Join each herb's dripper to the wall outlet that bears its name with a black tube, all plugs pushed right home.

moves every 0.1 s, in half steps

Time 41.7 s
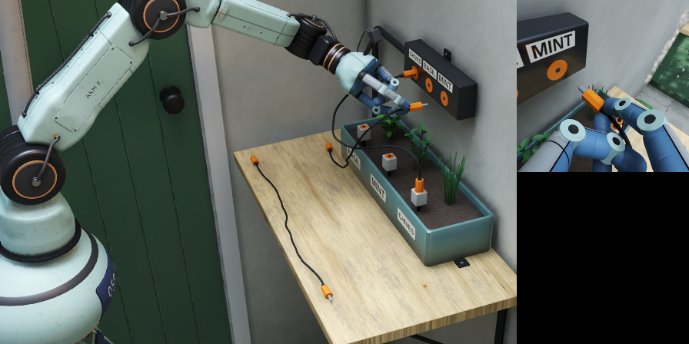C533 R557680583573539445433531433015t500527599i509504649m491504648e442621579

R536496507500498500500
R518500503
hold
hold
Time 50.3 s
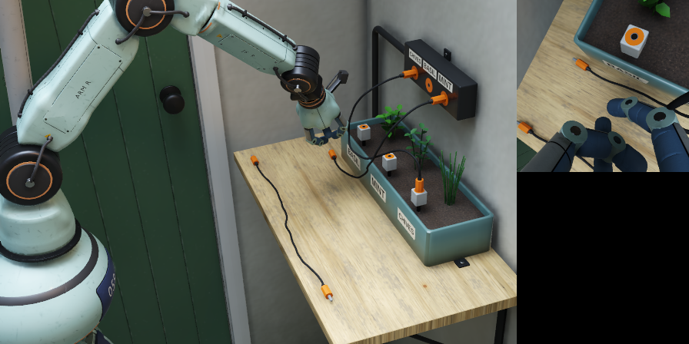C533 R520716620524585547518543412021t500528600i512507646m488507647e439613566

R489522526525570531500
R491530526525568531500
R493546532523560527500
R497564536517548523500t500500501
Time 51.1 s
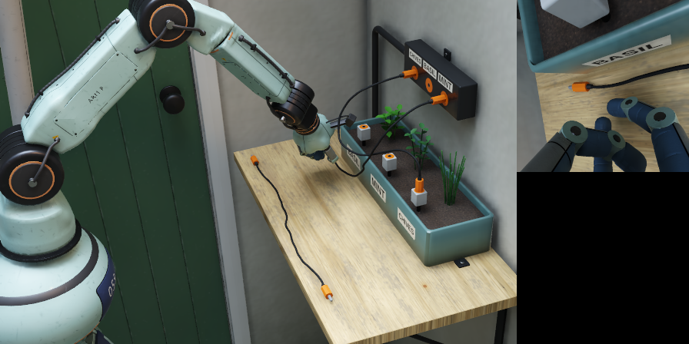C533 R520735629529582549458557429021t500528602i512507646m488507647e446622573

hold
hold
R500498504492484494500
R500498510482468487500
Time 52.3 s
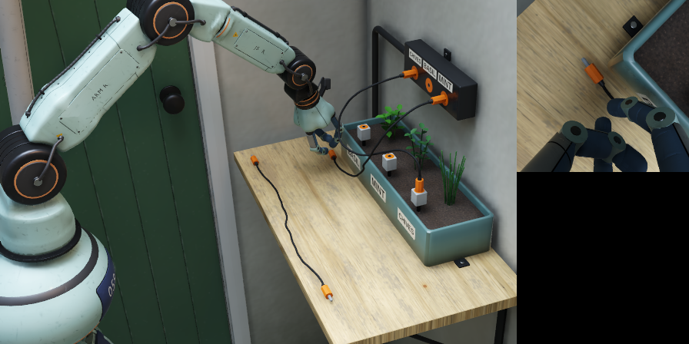C533 R520733637527593524560503420021t500528600i512507646m488507647e444625583

R501496518463438475500
R499496518463436475500
R499496518463436475500t500500501
R499496518463438475500
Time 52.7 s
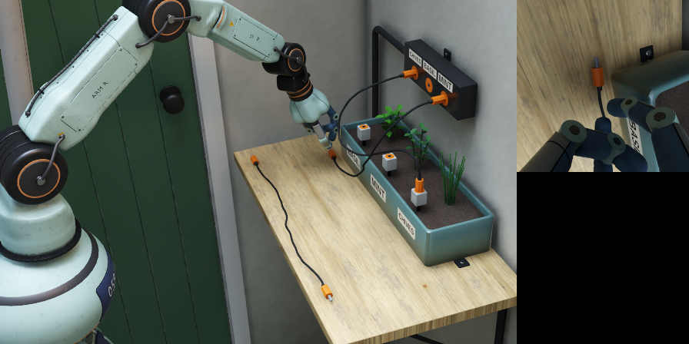C533 R520732641537592513587470461021t500528600i512507646m488507647e442625588

R501496518463438475500t500500502
R501496516465440477500t500500502
R500498514471450481500t500500501
R500498510479462485500t500500498
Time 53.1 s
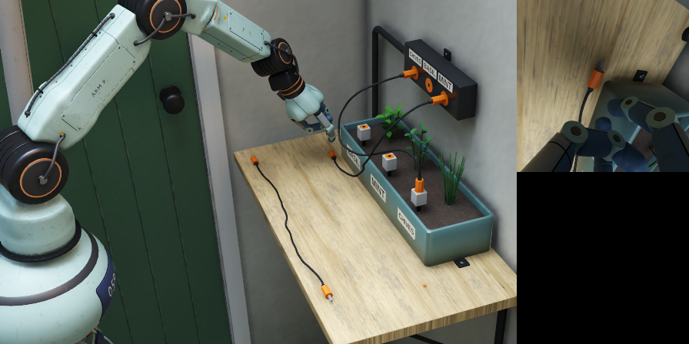C533 R521731645548588509587452507021t500528602i512507646m488507647e439625592

R500498506488480492500t500499497
R500500502
hold
R500500500500500500500
R502502500t500501501
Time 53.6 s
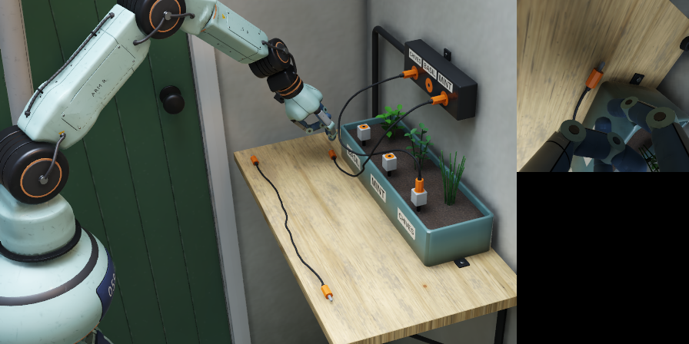C533 R521731645549587508585450514021t500527599i512507646m488507647e439625593

R510514498
R516530499t500501502
R516542499t500500502
R510548498t500500501
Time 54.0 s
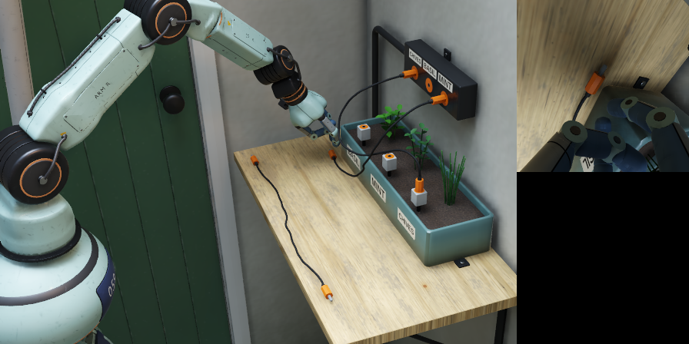C533 R523737645549587508586450514021t500528601i512507646m488507647e441630594

R504540500t500499498
R498526500
R482514497
R468506495
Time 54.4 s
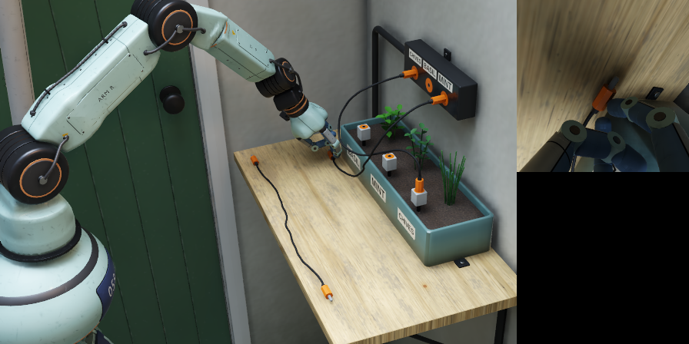C533 R522743645549587508585450514021t500527599i512507646m488507647e443633595

R458502493
R454502492t500501501i500499501
R456502492
R462498495500500500500t500501502i500497501
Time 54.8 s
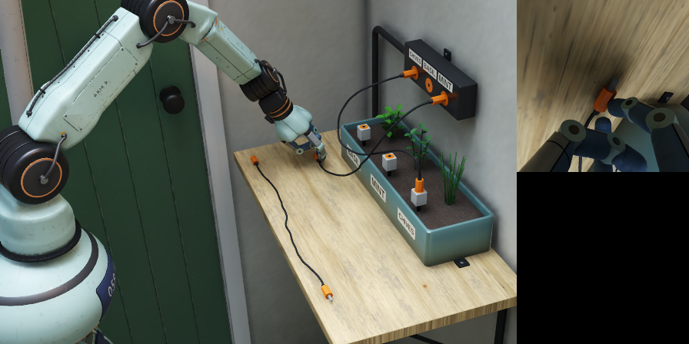C533 R513744643549587509585450514021t500528600i512508647m488507647e439628595

R478476495500502502500t500500502
R494456496502506506500t500500501i500496499
R504462494509522518500t500499498i500500499
R508480490519536533500i500502499
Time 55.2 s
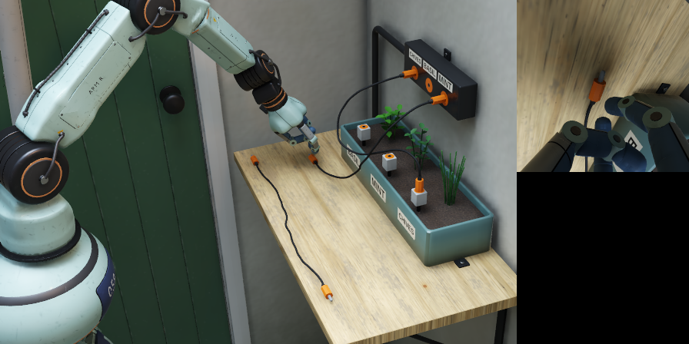C533 R510737642545589508589455506020t500528601i512504647m488507647e437623592

R510492492523544539500
R510496492523546541500
R510496492525546543500
R508496490527546541500t500501501
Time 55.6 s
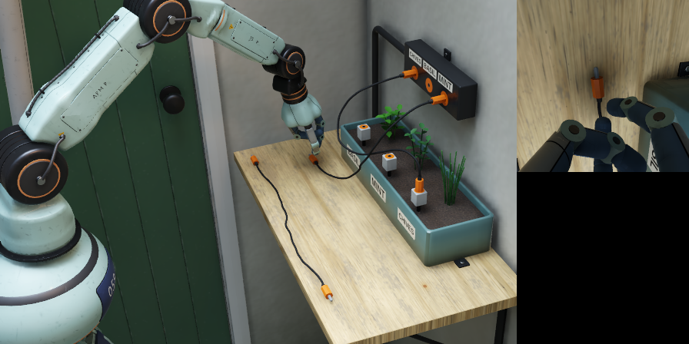C533 R512736640519597513594486469020t500527599i512507646m488507647e443627588

R510496490525546541500
R510498488525546541500t500501502
R510498488525546541500t500501502
R510498486523546541500t500500501
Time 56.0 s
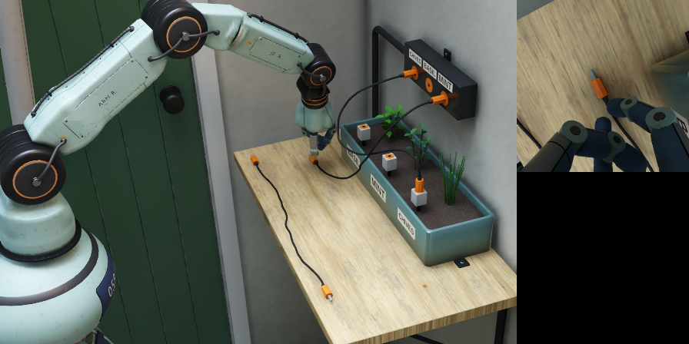C533 R514735638496596528576521438021t500528602i512507646m488507647e450633583

R510498486523546541500t500499498
R510498486523546539500
R508500488521542535500t500499498
R506500490519534531500
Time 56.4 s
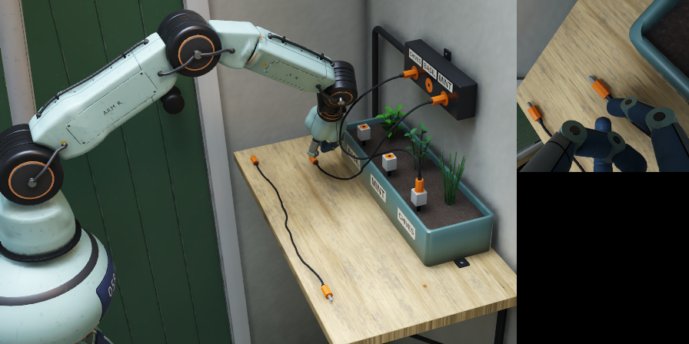C533 R516734635482586548540551424021t500527600i512507646m488507647e457639576

R504502494511518518500
R502500498504506506500t500500501
Rt500501501
Rt500501502
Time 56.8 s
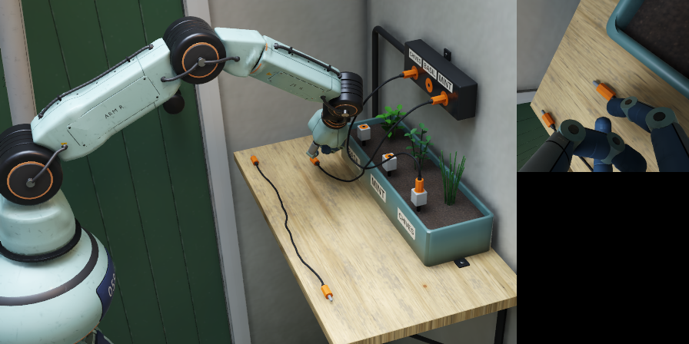C533 R516734635479582554529558424021t500528600i512507646m488507647e458641574

Rt500501502
Rt500500501
R498508504t500499498
R496526510500498500500
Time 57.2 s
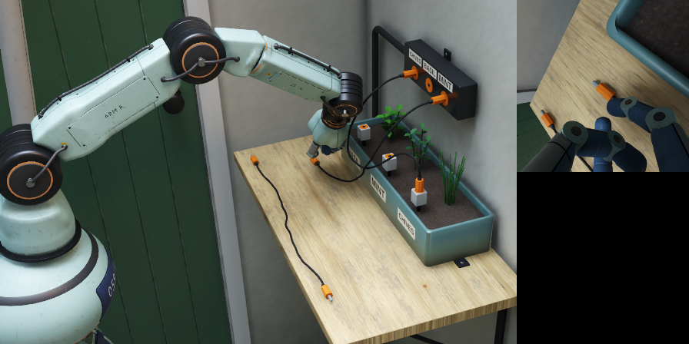C533 R516735635479582554530557424021t500528601i512507646m488507647e458641575

R496540514500496500500
R496542514t500500499
R496538510500498498500
R498524504t500500501
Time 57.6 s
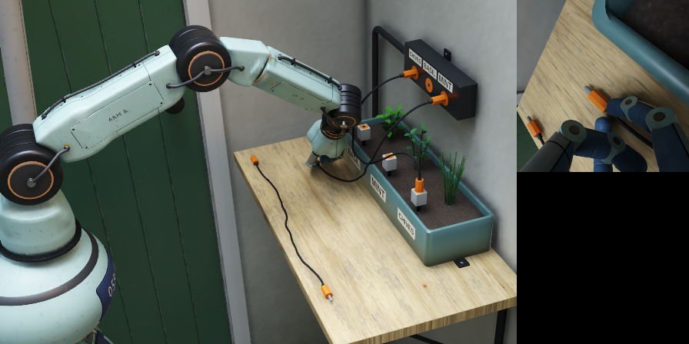C533 R515743638478582553532557424021t500528599i512507646m488507647e460647577

R498514502500500500500
R500506500t500501502
Rt500501502
hold
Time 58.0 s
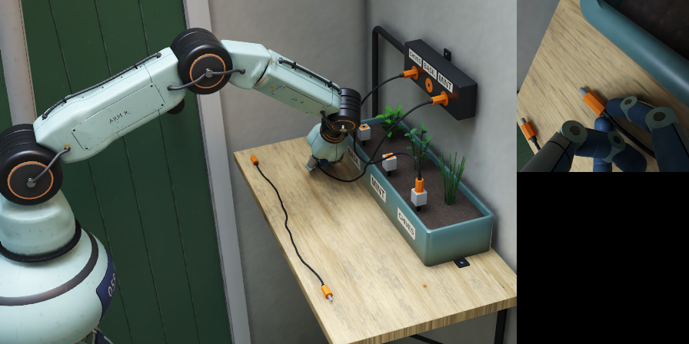C533 R515745638478582553532557424021t500528601i512506646m488506646e460648577

Rt500499498i500501501m500501501
Ri494498500m506497500
hold
Ri493498500m506498500
Ri493499500m507499500
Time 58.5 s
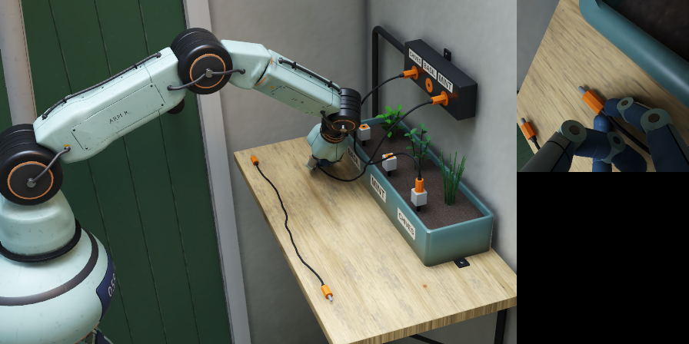C533 R515745638478582553532557424017t500527599i510505648m490504648e460648577

Ri491499498m509499498
Rt500501501i489499496m512499496
Rt500501502i489499495m512500495
hold
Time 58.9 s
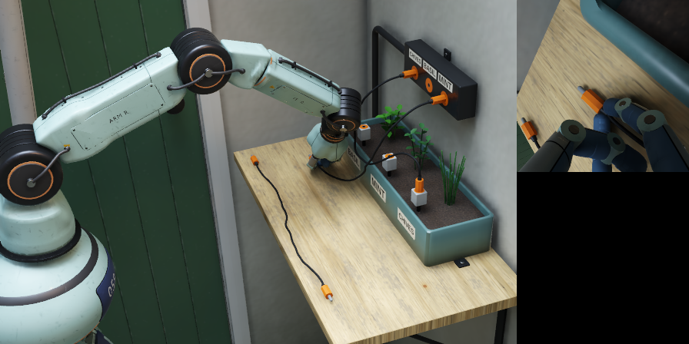C533 R515745638478582553532557424016t500528600i509504649m491504649e460648577

hold
hold
R500494502
R500484502
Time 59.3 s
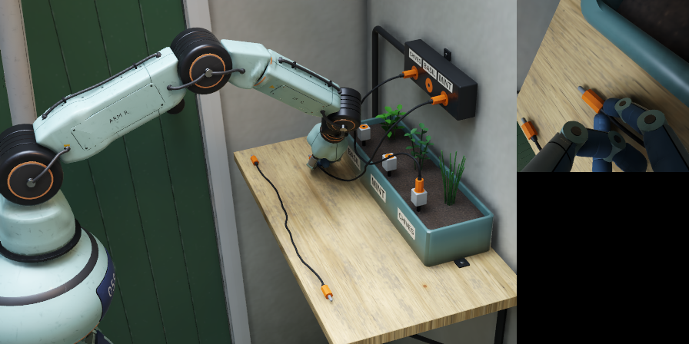C533 R515744638478582553531557424016t500528601i509504649m491504649e460648577

R500472502
R500468500
R500466498
R500472500
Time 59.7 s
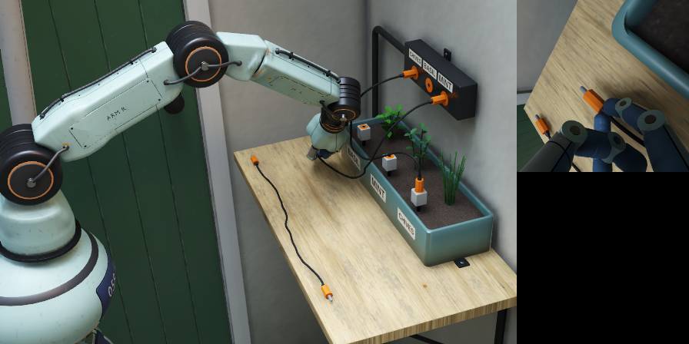C533 R515738638478582553532557424016t500528601i509504649m491504649e459643576

R500484500
hold
hold
hold
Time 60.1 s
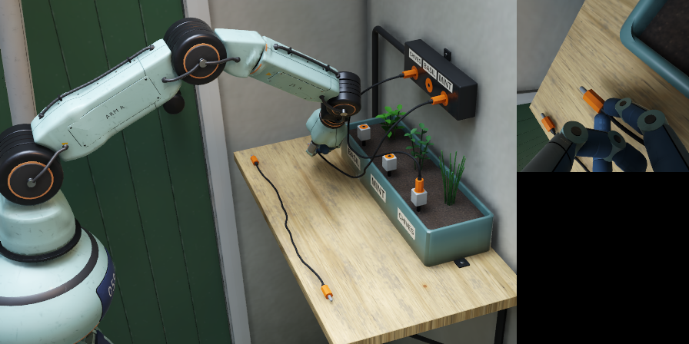C533 R515736638478582553532557424016t500528601i509504649m491504649e458642576

R498474496
R496450488498498500500
R493440472484496497500
R490442456470492493500
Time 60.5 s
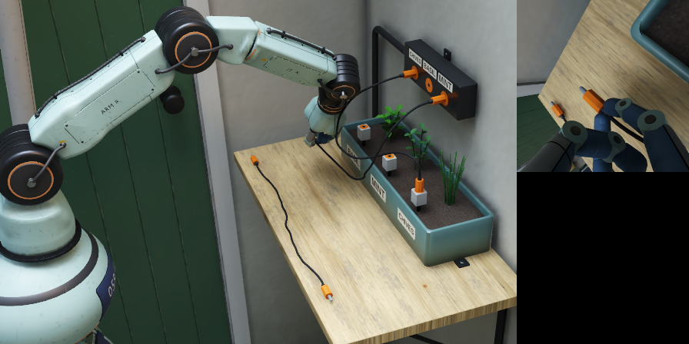C533 R514725633479586546534551421016t500528601i509504649m491504649e455636575

R486456451460488491500
R488472452454486486500
R492480454451486482500
R494482452453486480500
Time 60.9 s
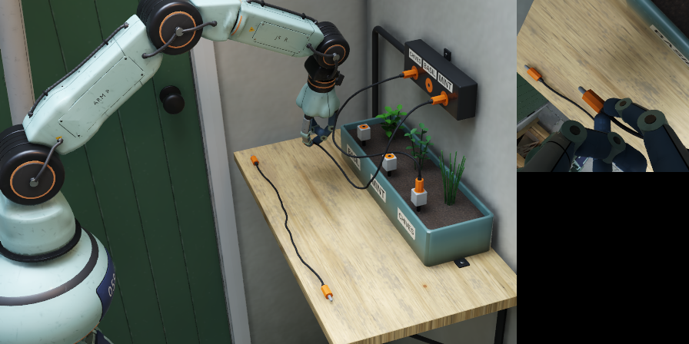C533 R512719622487598514546518413016t500528601i509504649m491504649e449627577

R502480452455484478500
R512474454455484474500
R521472461457484470500
R529470465459482469500
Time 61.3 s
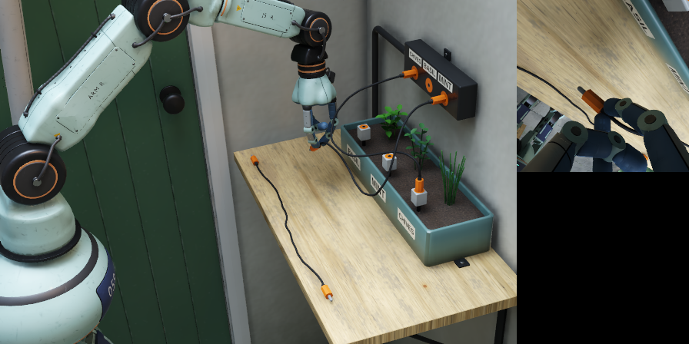C533 R515714611507598482556481419016t500528601i509504649m491504649e443621580

R535470471461480469500
R539468473463478467500
R541468479467476465500
R543468481469474463500
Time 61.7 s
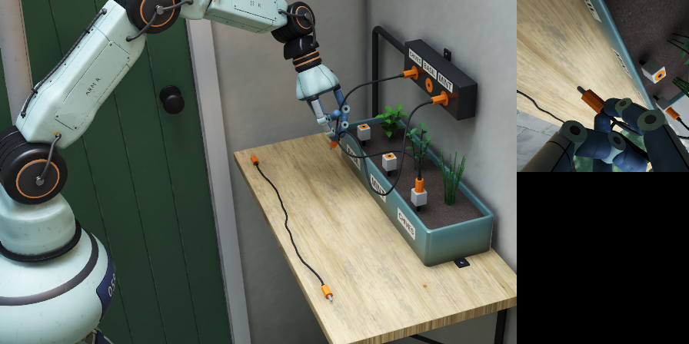C533 R525706605535585462559448438016t500528601i509504649m491504649e438619583

R545470482471472463500
R549472482475470463500
R553472482477466463500
R555478480479466465500
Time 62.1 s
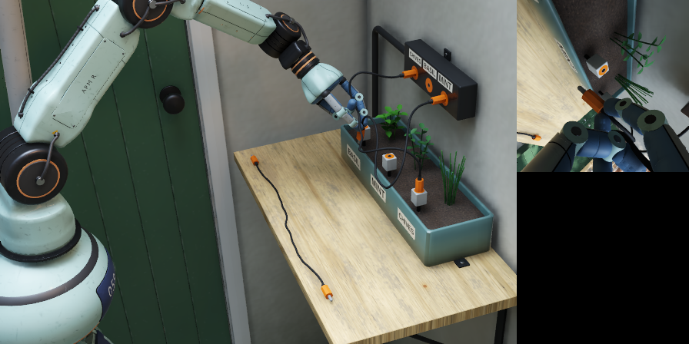C533 R537699601565564460553423463016t500528601i509504649m491504649e436615582

R559494476487474476500
R561510476494486486500
R547522482498494494500
R524526491
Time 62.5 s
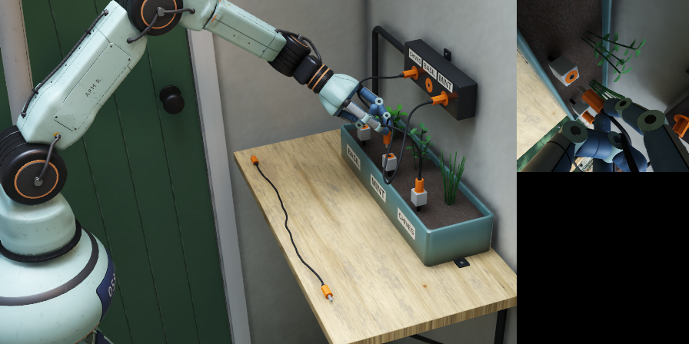C533 R548702597574556464549418471016t500528601i509504649m491504649e440618580

R506516498
hold
hold
hold
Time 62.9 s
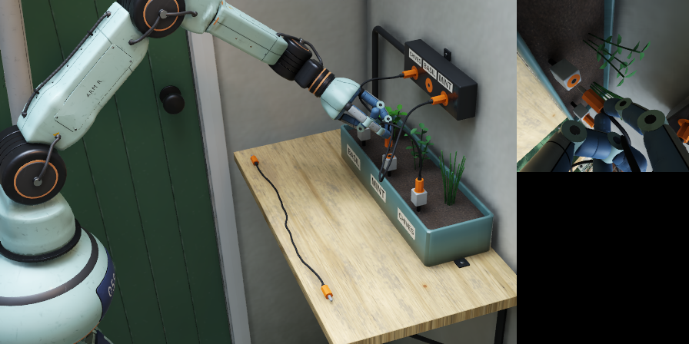C533 R548703597575556464549417471016t500528601i509504649m491504649e441620581

hold
hold
hold
R502506498496500500500
R504512498492500500500
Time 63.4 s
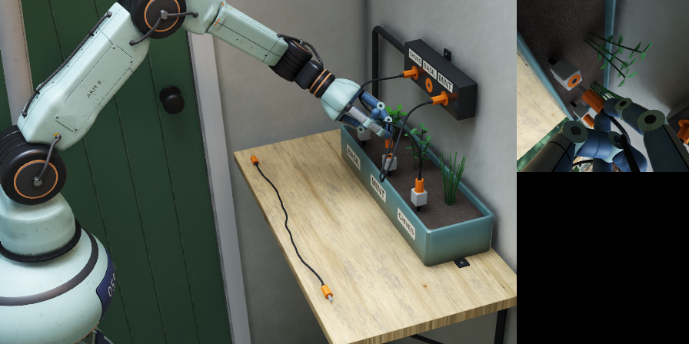C533 R548704596575555463548417473016t500528601i509504649m491504649e441620581

R504516500494500500500
R502514502
R500510500
R500510500
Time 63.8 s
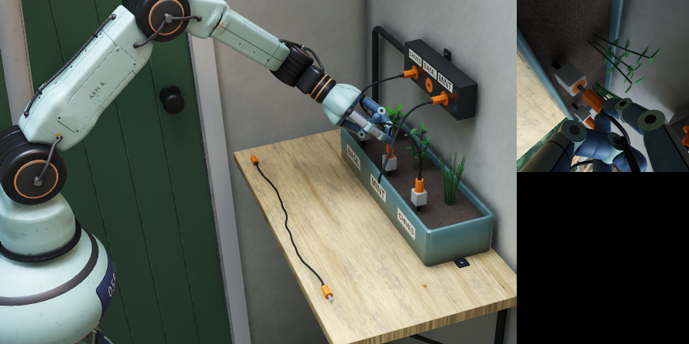C533 R549707596575555462548416474016t500528601i509504649m491504649e443622582

hold
hold
hold
hold
R500508500
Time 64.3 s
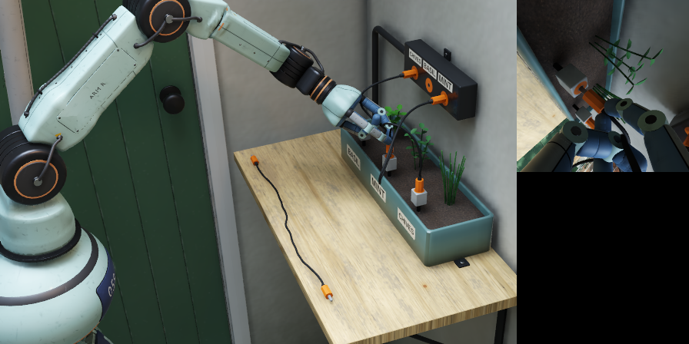C533 R549707596575555462548416474017t500528601i509505649m491505649e443623582

R498518502
R494536504
R490552506
R492542504i498493497m501494497
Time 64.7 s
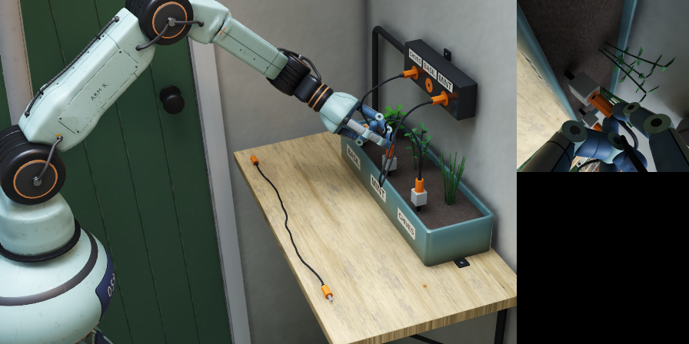C533 R547713597575554462547416475027t500528601i509515650m491515650e444625584

R498528500i498491498m501492498
R508504496t500500501
R512488492500500504500
R510490492i498493498
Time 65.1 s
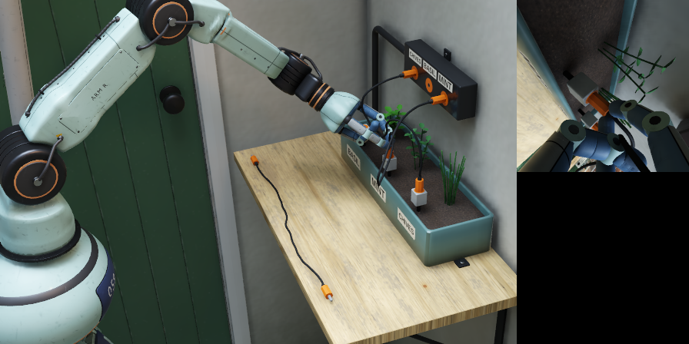C533 R548711597575554462548416475021t500528602i510509649m490509649e444625583

R506498496i497499498m503499499
hold
R502500498
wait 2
Ri505498499m492500500
